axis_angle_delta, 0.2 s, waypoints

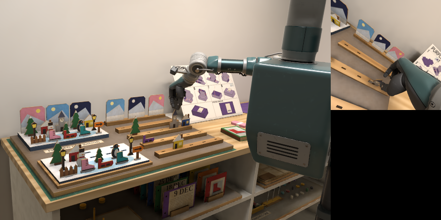R 584 -405 933, 0 0 -100, 92 -39 0, 8, tips 15 31 124, 15 63 126, 7 44 74, -10 40 66, -22 39 60. Base. Camera -88 752 1280, 51 -82 -27, -84 -54 6

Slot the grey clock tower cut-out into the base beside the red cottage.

position: 0.0 0.1 0.0; gripper: 0.8; index: 0.0 0.0 0.0; middle: 0.0 0.0 0.0; ring: 0.0 0.0 0.0; little: 0.0 0.0 0.0
base: 0.0 0.0 0.0
